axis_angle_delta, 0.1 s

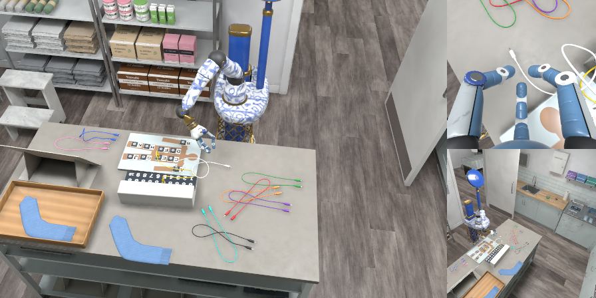R 539 -92 120, 34 62 -71, 40 -78 -49, 24, tips 0 -20 146, 17 10 146, -17 10 146. Base. Camera 1945 115 1796, -64 -6 -76, -11 99 1

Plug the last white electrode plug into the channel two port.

position: -0.8 2.6 -1.5; rotation: 0.37 0.78 -0.50 18.4; gripper: 2.4; thumb: 0.0 0.0 0.0; index: 0.0 0.0 0.0; middle: 0.0 0.0 0.0
base: 0.0 0.0 0.0
